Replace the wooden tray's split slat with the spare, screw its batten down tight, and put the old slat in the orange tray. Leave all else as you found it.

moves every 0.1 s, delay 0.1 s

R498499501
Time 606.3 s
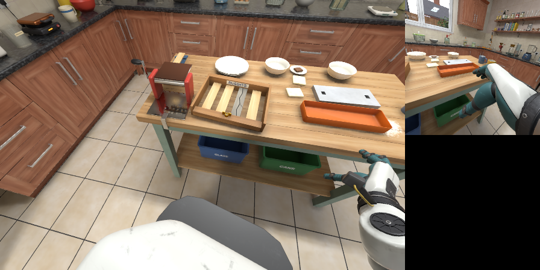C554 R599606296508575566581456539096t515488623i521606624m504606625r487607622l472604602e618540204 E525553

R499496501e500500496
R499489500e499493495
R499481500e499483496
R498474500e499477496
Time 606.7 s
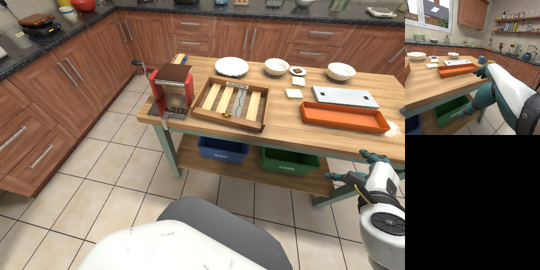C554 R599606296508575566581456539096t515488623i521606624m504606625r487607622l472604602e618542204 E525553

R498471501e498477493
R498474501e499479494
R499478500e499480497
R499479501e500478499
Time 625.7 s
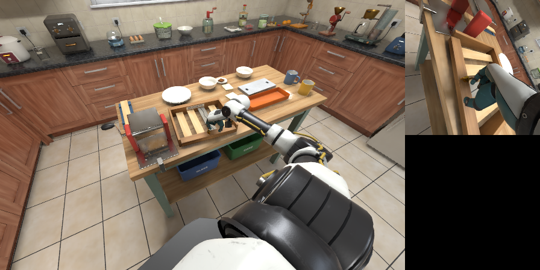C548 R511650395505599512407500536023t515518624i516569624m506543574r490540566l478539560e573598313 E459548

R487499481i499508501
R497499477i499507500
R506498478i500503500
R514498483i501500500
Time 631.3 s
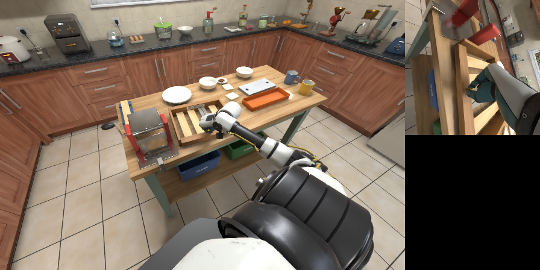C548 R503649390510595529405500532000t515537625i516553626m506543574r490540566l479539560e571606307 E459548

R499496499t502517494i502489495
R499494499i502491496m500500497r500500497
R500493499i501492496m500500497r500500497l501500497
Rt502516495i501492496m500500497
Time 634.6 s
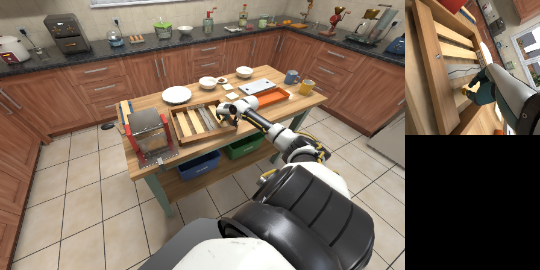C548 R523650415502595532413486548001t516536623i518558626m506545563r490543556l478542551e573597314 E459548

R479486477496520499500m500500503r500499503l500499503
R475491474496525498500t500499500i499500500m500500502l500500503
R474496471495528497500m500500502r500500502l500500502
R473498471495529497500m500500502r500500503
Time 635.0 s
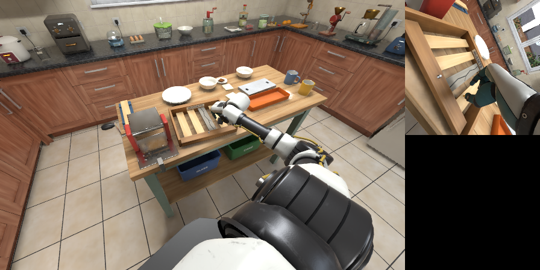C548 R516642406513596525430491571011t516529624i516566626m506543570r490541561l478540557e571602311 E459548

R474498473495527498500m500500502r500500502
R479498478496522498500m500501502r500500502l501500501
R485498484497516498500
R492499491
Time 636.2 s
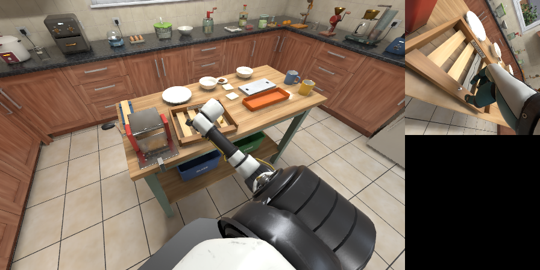C548 R505642393524597509467500594022t515521626i515575627m506542583r490540566l479539560e546622304 E459548

Rt501472497i507523497m500560535
Ri507515496m502542514
Rt500492498m502524501
hold
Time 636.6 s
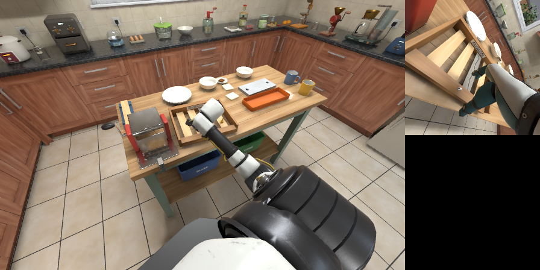C548 R505642393524597509467500594092t515491624i522600626m505597626r490540566l479539560e546622304 E459548

Rt500502501i501501500m500499500
R500502499t500512501i500491499m500489499
R500508499
R500515499499500501500t500512500i500491499m500489499
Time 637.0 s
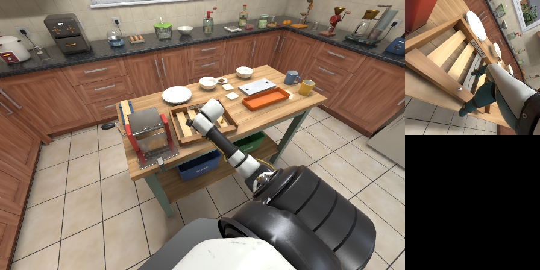C548 R505643393524597509467500594087t515494624i523595626m506597625r490540566l479539560e546622304 E459548

R499519499i500489500m500488500
R499520499t500505498i500487500m500488500
R499519499t500511500i500489500m500489500
R500515499t500512500i500495500m500495500
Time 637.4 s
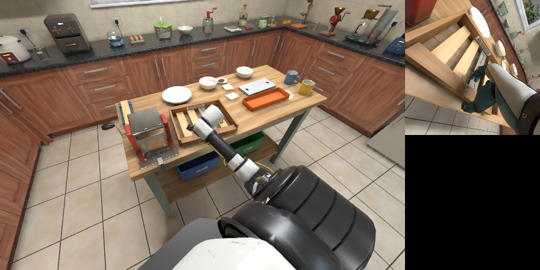C548 R505651393524597507467501594062t515505624i523581625m506583625r490540566l479539560e545623302 E459548

R500510499t500506500i500495500m500495500
R500506499t500503500i500495500m500496500
R499502499t500503500i500495500m500496500
Rt500504500i500495500m500496500
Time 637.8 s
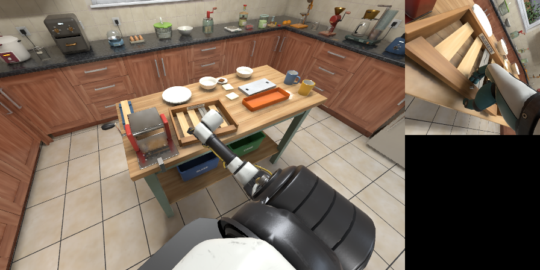C548 R505655393524597508467501594047t515514624i523576625m506577625r490540566l479539560e544625300 E459548

Rt500504500i500495500m500496500
Rt500504500i500495500m500496500
Rt500504500i501500500m500496500
Rt500504500i500501500m500496500
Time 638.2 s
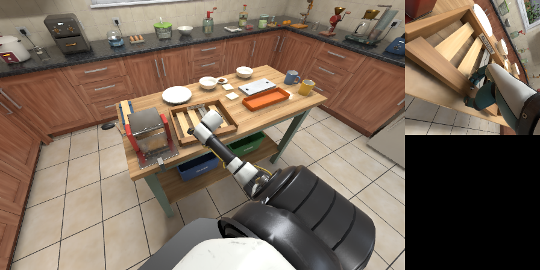C548 R505656393524597508467501594038t515518624i523570625m506572625r490540566l479539560e544625300 E459548

Rt500504500m500496500
Ri499497500m500499500
Rt500511498i499493499m500495498r500501498l501501498
Rt501518496i499490498m500492497r500500497
R500495499t501519495i499490497m500491496r500500497l501500497
R500485499t501520495i499489497m499489497r500500497l501500497
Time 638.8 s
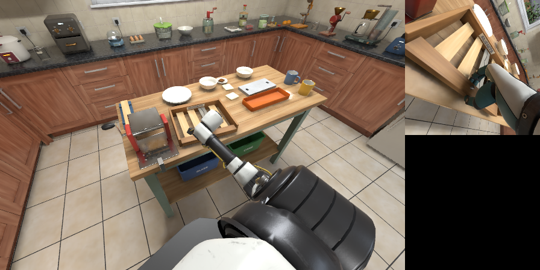C548 R505656393524597508467501594033t515522624i523569626m506569625r490541564l479539558e544625300 E459548

R500472499r500500497
R500457499500499500500r500500497l500500498
R502452501500494500500r500500497l500500498
R508461504500485500500
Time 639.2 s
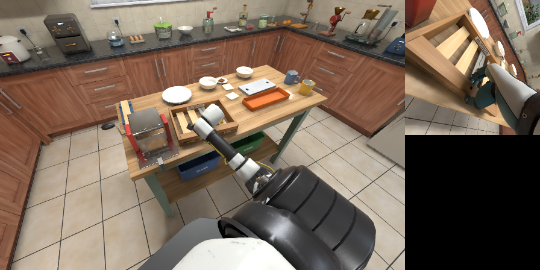C548 R506646393524597508467501594032t515522624i523569625m506569625r490540561l479539555e546622303 E459548

R513475506500477500500r500501497l500501498
R516486506500473500500
R515493506500472501500
R514497505499472501500r499501499l500501499
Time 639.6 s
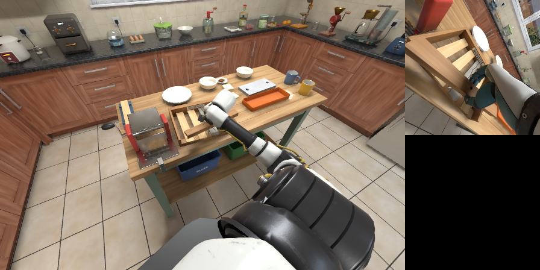C548 R510635395521597515441501581032t515522624i523569625m506569625r490541557l479540553e566607310 E459548

R514498506499472501500
R514498507500473501500
R515497508500472501500t501520495r500501499l500501499
R516497509500472500500
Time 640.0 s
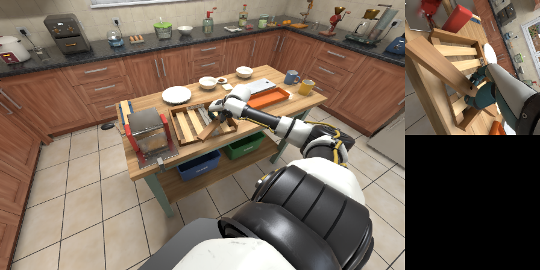C548 R515635398515597520417501556032t515522624i523569625m506569625r490542557l478541552e581583315 E459548

R517497509500473501500
R516498508500473501500
R515498507500473500500
R513498506500474500500
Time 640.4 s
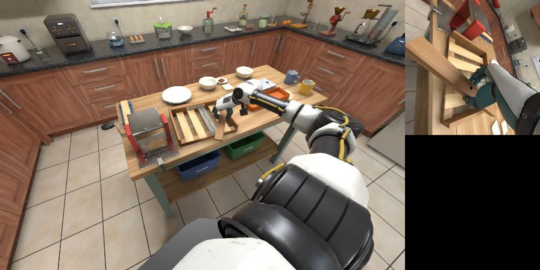C548 R523634402504597524401500515032t515522624i523569625m506569625r490542556l478542551e581577319 E459548

R512498505500476500500
R509498503500481500500
R506498502500486500500
R504498500
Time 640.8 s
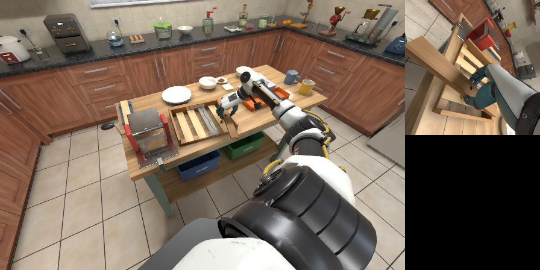C548 R527634405495597524402500482032t515522624i523569625m506569625r490542556l478542551e571585323 E459548

hold
hold
hold
hold
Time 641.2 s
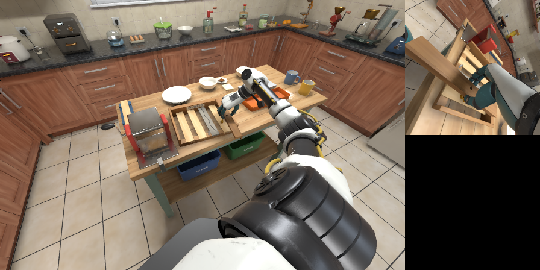C548 R528634405494597524403500476032t515522624i523569625m506569625r490542556l478542551e568586324 E459548

hold
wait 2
B500499501
B502492503
B504482507
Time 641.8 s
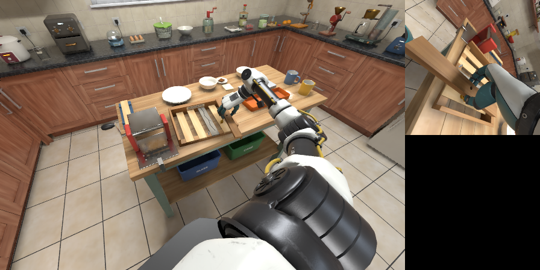C548 R528634405494597524403500476032t515522624i523569625m506569625r490542556l478542551e568586325 E459548

B506471511
B508462514
B509457516
B510455517
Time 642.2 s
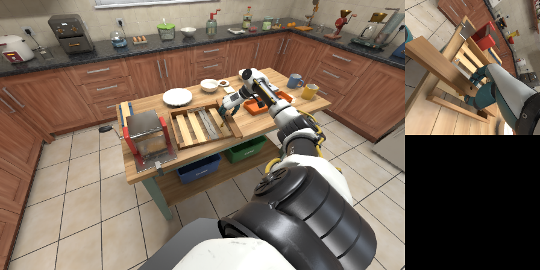C548 R529634406494597524403500476032t515522624i523569625m506569625r490542556l478542551e569587326 E459548

R497496497 B510457517
B508463515
B506471511
B504482507
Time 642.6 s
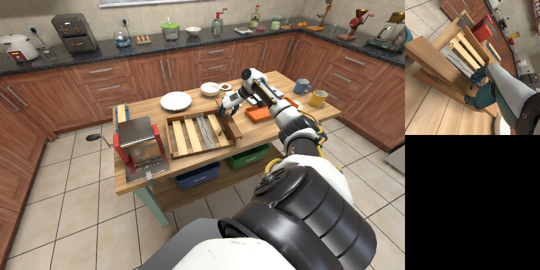C548 R528635405494597523403499476032t515522624i523569625m506569625r490542556l478542551e568586325 E459548

B502492503
hold
hold
hold
